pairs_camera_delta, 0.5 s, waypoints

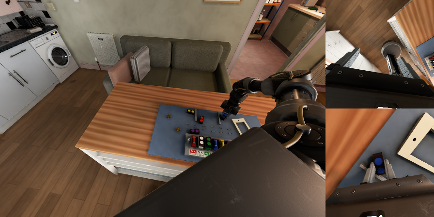R 460 54 885, 0 64 77, 71 54 -45, 25. L -577 51 182, 0 65 76, 88 -37 31, 110. Base. Head -29 50. Camera 740, 0 -65 -76

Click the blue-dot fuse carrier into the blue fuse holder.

R: position x=-20 y=-2 z=-64 rotation rx=+0.0 ry=-0.5 rz=-0.7 grip=-25 | L: position x=+0 y=+0 z=+0 | base forward=+0 left=+0 turn_left=+0.0 | head pan=+0.4 tilt=+0.0
